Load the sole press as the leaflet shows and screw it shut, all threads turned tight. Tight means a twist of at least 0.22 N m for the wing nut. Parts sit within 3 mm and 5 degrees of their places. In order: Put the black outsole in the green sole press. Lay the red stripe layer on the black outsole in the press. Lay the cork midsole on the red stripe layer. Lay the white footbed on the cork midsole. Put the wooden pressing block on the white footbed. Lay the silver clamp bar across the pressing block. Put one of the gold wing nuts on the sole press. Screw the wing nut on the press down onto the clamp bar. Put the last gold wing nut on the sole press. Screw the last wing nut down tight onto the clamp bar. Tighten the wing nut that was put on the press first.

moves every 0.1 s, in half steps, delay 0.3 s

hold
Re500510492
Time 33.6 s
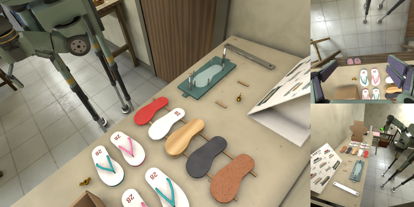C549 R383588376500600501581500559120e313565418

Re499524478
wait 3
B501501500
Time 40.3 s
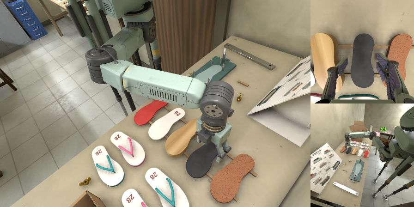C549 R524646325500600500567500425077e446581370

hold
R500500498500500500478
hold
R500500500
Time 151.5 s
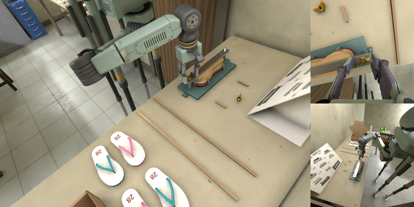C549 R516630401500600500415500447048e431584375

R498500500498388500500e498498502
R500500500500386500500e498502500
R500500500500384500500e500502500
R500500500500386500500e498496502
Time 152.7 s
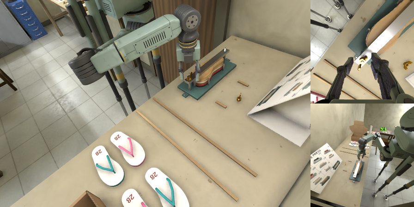C549 R516630401500600500600500500048e430584375

R500500498498384500500e502496502
R502500500498386500500e502504498
R500500500498386500500
R502500500500392500460
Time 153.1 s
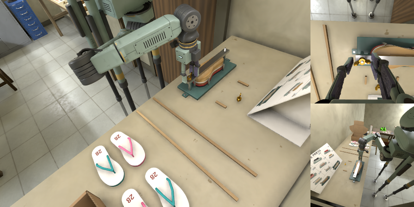C549 R516630401500600500565500576048e430584375

R500502500500432500500
R500500500500478500500
hold
R500500500
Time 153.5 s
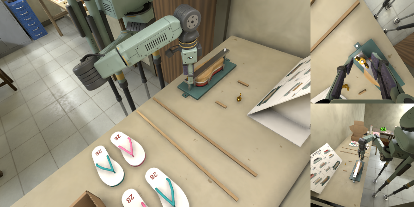C549 R516630400500600500486500599048e432590373

hold
hold
hold
hold
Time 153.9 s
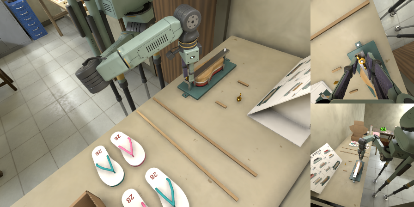C549 R516630401500600500476500597020e433592372

hold
R500500500500548500500e492470508
R500500500500596500500
R498500500500614500500
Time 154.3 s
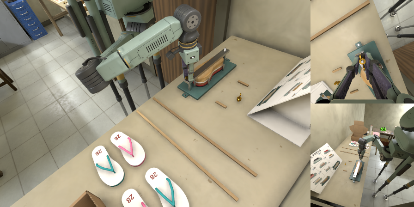C549 R516630400500600500477500597016e433592372

R498500502502612500500e485440522
R498500502502614500500
R500500502502616500500
R500500502502616500500
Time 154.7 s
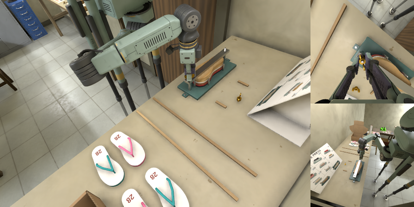C549 R516630400500600500532500595015e430584375

R500500502502616500500e494470514
R500500502502616500500e498494504
R500500504502612498500e498500502
R500500504500614498500e500506498
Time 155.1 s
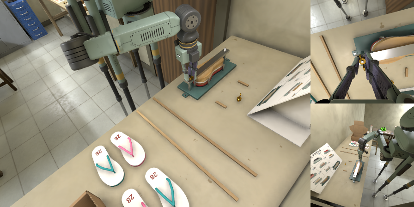C549 R516630400500600500593500537015e428571380

R502500504500614498500e500502498
R502500502502614498500e500498502
R502500502502616498500e500510496
R502500502502616498500e500502500
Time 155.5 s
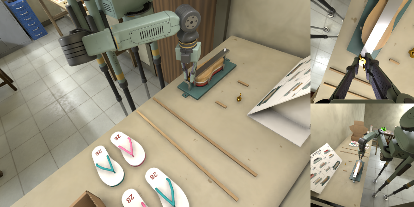C549 R516630400500600500589500454015e427570381

R502500502500614498500e500500500
R502500502500616498500e502510496
R502500502502616500500e502498500
R502500502502614498500e502498502
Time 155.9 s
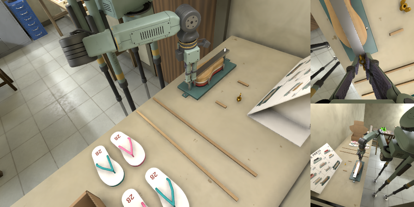C549 R516630401500600500523500403015e427570381

R502500500500614498500e502510496
R502500500500614500500e502498500
R502500500502616500500e502500500
R502500500502612498500e500506498
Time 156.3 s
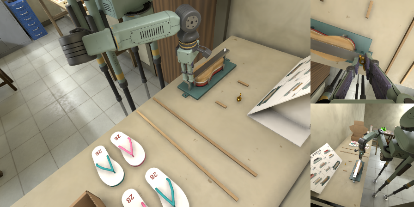C549 R516630401500600500440500420015e427569381

R502500500500614498500e500500500
R502500500500614500500e500500498
R500500500502614500500e498490506
R500500500502614500500
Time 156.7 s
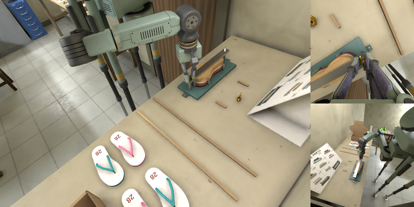C549 R516630401500600500400500493015e427570381

R500500500502606500500e497450526
R500500500500566500500
R500500500500524500500
hold
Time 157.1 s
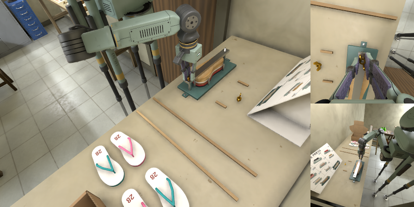C549 R516630400500600500430500572015e427566383

hold
R500500500500500500525
hold
hold
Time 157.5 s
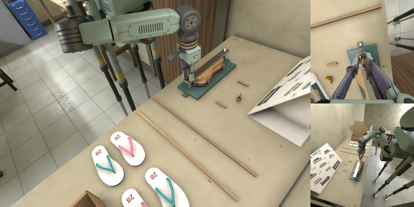C549 R516630400500600500454500589015e427561385

hold
hold
hold
hold
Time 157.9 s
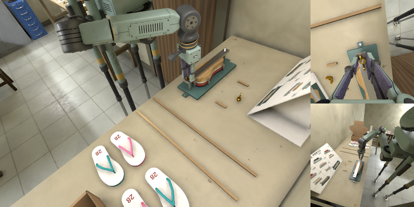C549 R516630400500600500455500589026e427561385

hold
R500486500
R502470502
R510452504500498500497
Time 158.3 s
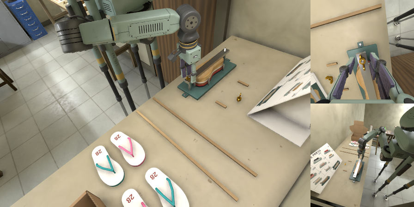C549 R516630400500600500454500589040e427561385

R520440507500494500500e522502487
R526456509500478500500e535530465
R528482511500460500500e541534461
R530498511500444500500e545528465
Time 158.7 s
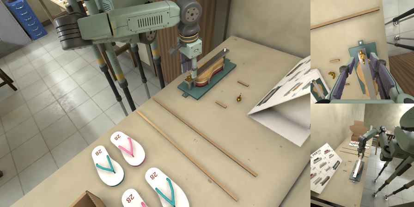C549 R517622401500600500453500588039e427559386

R532504513500434500500e549528467
R530508509500428500500e549534469
R530510505500424500500e545540469
R526508501500424500500e535526479
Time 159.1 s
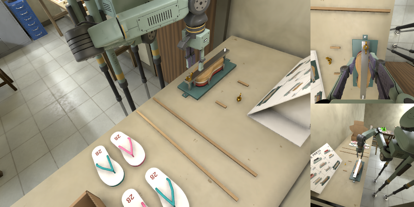C549 R523618403500600500427500569037e436565379

R526508497498422500500e534522483
R526510495498422500500
R528510493500422500500
R528510489500422500500e530522487
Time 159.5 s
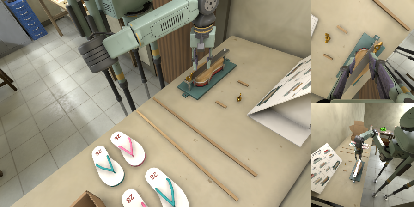C549 R530620404500600500402500518037e445572373

R528510487500422500500e524512491
R528510487498422500500e520494497
R528512485498422498500e522502497
R530512481500422498500
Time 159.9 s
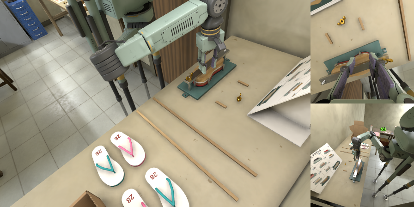C549 R536622402500600500408500461037e453578369

R531514479500422500500e522508495
R533514477500422500500e524502497
R533512475498422500500e526516493
R537516471498422500500e528516493
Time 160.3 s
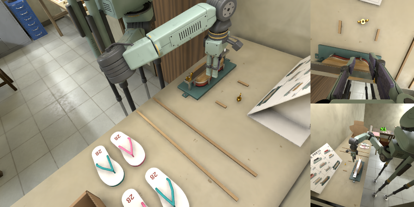C549 R542625399500600500445500416037e458580368

R539518467500424498500e524498499
R541518467500422498500e528504499
R539518467498422500500e530520495
R535518469498426500500
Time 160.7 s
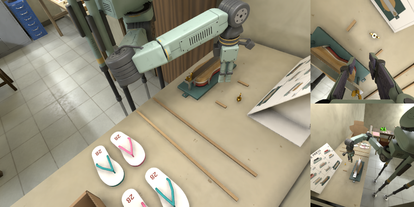C549 R550628393499600500501500400037e464582367

R531518473500434498500
R525516479500442498500
R520514483498450500500
R516512486498458500500
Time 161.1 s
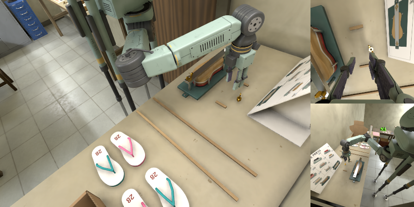C549 R558632386500600500554500416037e470585366

R514510488500462500500
R510510492500470500500
R508510494498476498500
R506510496498486498500
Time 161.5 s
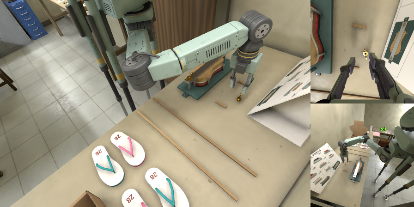C549 R562635382500600500580500440037e474588366

R504510498500494500500
R502508498
hold
R500500500
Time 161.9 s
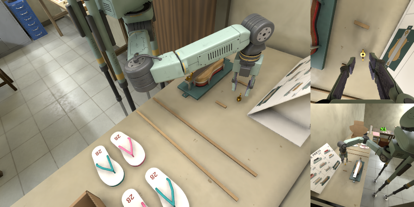C549 R564637381500600500588500453037e476590366

hold
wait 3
R502512500
R502526500
R502542500500502500500
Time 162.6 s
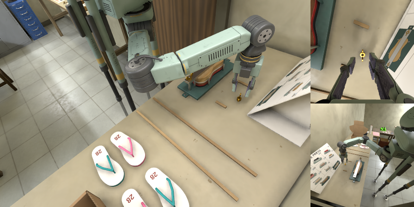C549 R564638381500600500588500453037e476591366

R502550500
R500542500
R500528500
R500512500
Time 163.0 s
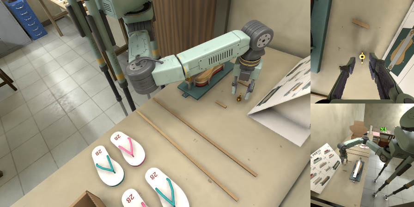C549 R564643381500600500588500453037e476593365

hold
hold
R500500500500500500471
hold
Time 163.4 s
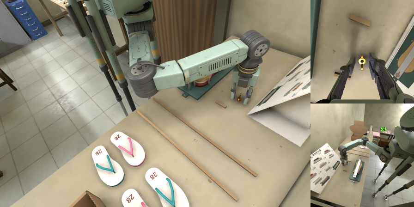C549 R565650381500600500588500452037e476596365

hold
hold
hold
hold
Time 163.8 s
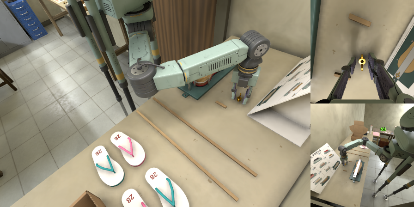C549 R565650381500600500588500452030e476596365

hold
hold
hold
hold
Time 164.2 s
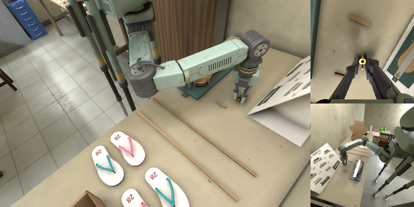C549 R565650381500600500588500452016e476596365

R500488500
R500474504500498500500
R500460516500492500500
R501452528500484500500
R501454542500470500500
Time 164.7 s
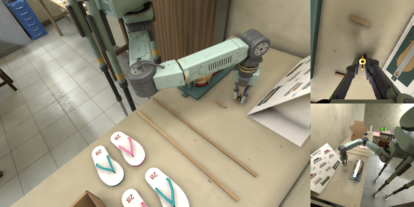C549 R565648381500600500588500453015e476596365

R503460552500456500500e520490503
R504462564500444500500e526474507
R504464576500434502500e524456509
R504464584500430500500e532464511
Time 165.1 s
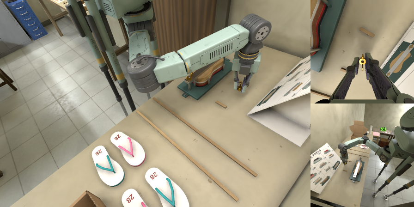C549 R565639388500600500595500468015e477591366

R504466590500428500500
R504472586500430502500
R504474584500432502500e540464517
R502474584502436500500e536460519
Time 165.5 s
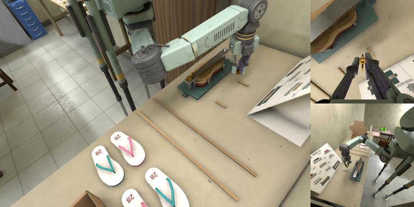C549 R566631405500600499598500517015e483585368

R502476582502440500500
R504482570502448500500
R503488556500454500500
R501492544500462500500
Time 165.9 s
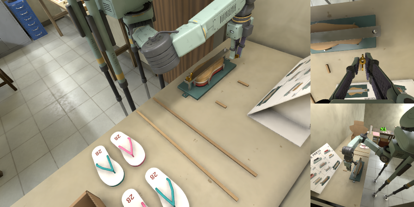C549 R566625424500600500578500563015e492578371

R501494536500468500500
R503498528500472500500
R502502518500478500500
R500506512502486500500
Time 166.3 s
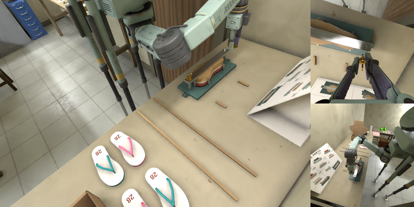C549 R567622435500600500553500585015e501578374

R500508506502494500500
hold
hold
R500500500
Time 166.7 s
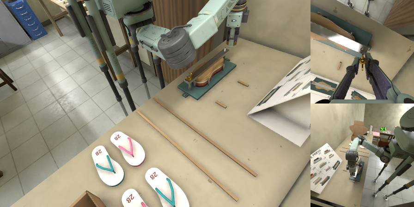C549 R567623439500600500540500592015e505579376

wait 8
R488502504
R476506509
R474510511
R478512509
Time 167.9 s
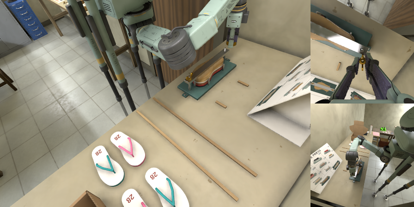C549 R567624439500600500540500592015e505580375

R488514506
R496512502
hold
R500502500
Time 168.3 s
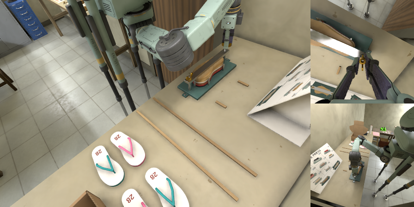C549 R562626441500600500540500592015e503580374

hold
hold
R500508500
R500514500500508500500
R500510500500548500500
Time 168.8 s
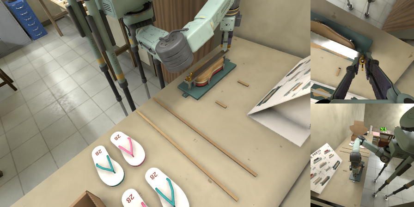C549 R562627442500600500540500592015e503581374

R500504502500590502500
R500504502500612502500
R500504502502616500500
R500504502502618500500
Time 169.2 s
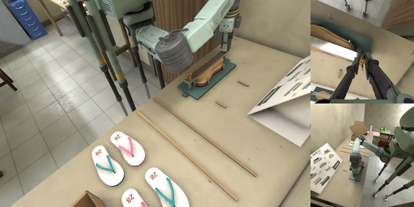C549 R562629441501600500553500585015e502580374

R500504502502618500500e494484504
R500504502500618500500e498492502
R500504502500618500500e504504500
R500504502502616500500e500500500
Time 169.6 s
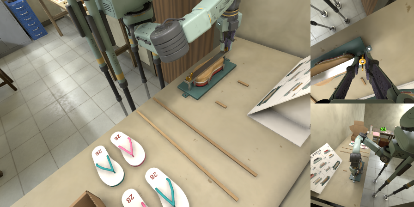C549 R562629442500600500599500517015e500571376

R500504502502618500500e500506498
R500504502502618500500e498498500
R500504502502618500500e502504500
R500504502502618500500e500498500
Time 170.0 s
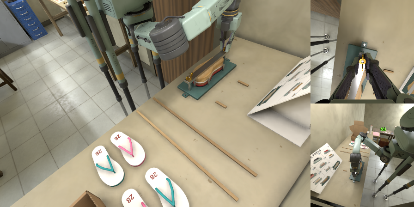C549 R562629442500600500576500435015e500570376

R500504500502618502500e502504500
R500504500502616502500e500498502
R500504500500616500500e502504500
R500504502500620500500e500498500
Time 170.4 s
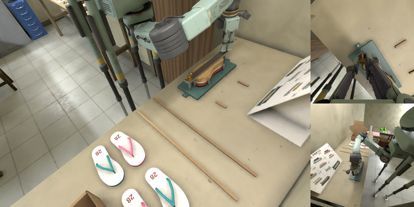C549 R562629442501600500499500400015e499570376

R500504500502616500500e502504500
R500504500502618500500e498498500
R500504500502618500500e502504500
R500504500502616500500e498494502
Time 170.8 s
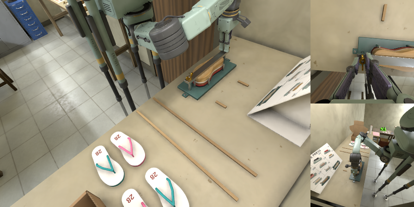C549 R562629442500600500423500436015e500570376

R500504500502608500500
R500504502500570502500
R500504502500526502500
hold
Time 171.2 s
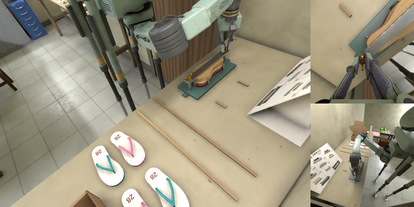C549 R562629441500600500401500517015e499569376

hold
R500504502500454500533
R500504502500406500500
R500502502500388500500e514550486
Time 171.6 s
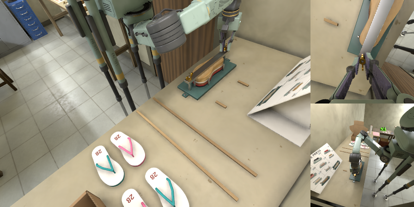C549 R562629441500600499411500546015e498566378

R500500500500386500500
R500500502500388500500
R500500502500386500500e516546494
R498500500500386500500
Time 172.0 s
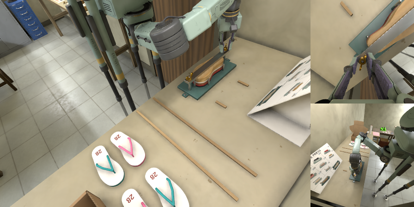C549 R562629442500600500400500492029e500572376

R500500500498386500500e506520496
R500500500498386500500e502500500
R500500500498384500500
R498500500500386500500e498498500
